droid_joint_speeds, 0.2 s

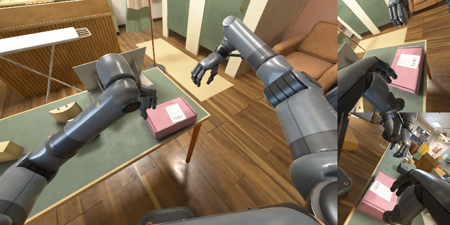R joints 71 45 -44 45 116 -104 -86, 637 -241 225, -10 14 -98, -27 95 17, 47, tips 17 15 124, 26 78 125, 6 79 125, -15 79 121. L joints 40 33 -37 130 43 -104 48, 475 27 236, -15 1 -99, -91 39 14, 47, tips 17 -15 123, 26 -79 125, 6 -79 125, -15 -79 121. Torso joints 669. Base. Head -7 49. Camera 127 -10 620, 65 -8 -76, -12 -99 0

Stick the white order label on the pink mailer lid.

done
